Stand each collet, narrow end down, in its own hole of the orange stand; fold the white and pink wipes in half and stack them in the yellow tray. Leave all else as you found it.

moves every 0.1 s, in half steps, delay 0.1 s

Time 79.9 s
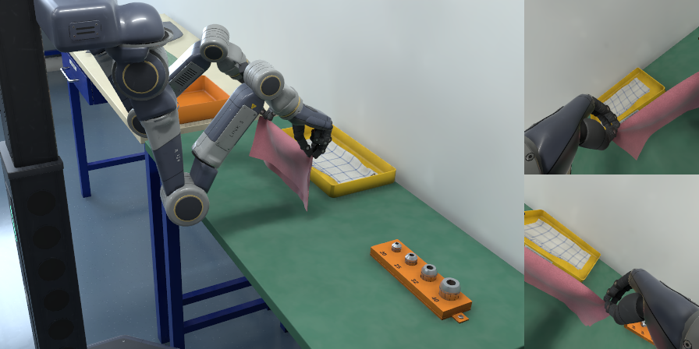C528 R533670596510599505589489543000t516544622i523554625m506553624r490543556l478542551e463682559 L508670647510599504410511457000t516453620i524447625m506449622r490457556l478458551e428677656

R532500582506500487500 L529500583507498486500
R533498584507500486500 L529500583507498486500
R531500584507498486500 L530502581506498487500
R530500581506498487500 L530500581505500489500
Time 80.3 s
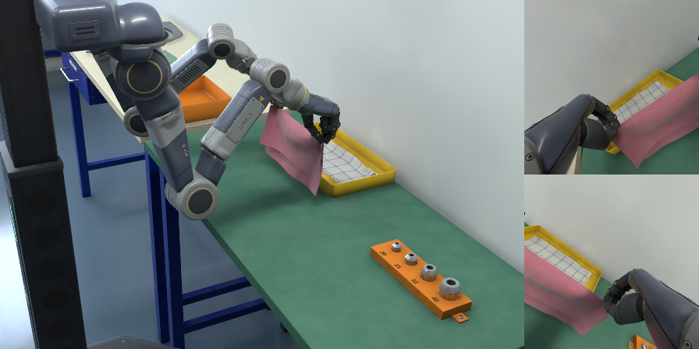C528 R540670615519598509588479543000t516544622i523554625m506553624r490543556l478542551e467680563 L515670666519598509413521456000t516453620i524447625m506449622r490457556l478458551e425678660

R527500573504500491500 L527500573504500491500
R525500563503500493500 L522498564503498493500
R519498549503500493500 L515498547503500495500
R511498532 L509498531502500496500
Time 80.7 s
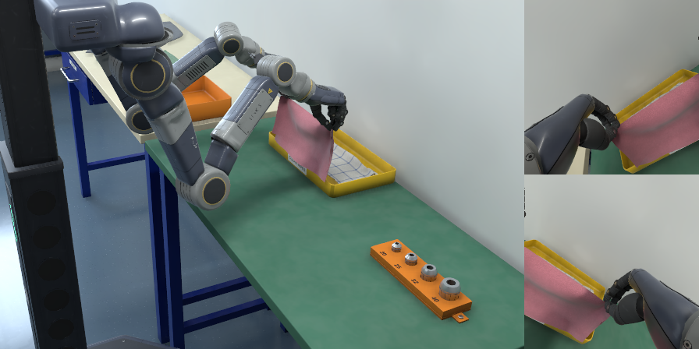C528 R547670631525596512586472543000t516544622i523554625m506553624r490543556l478542551e473678568 L521670682524596512414527457000t516453620i524447625m506449622r490457556l478458551e426678663

R504498515 L504498515
L501498503501500498500
hold
hold
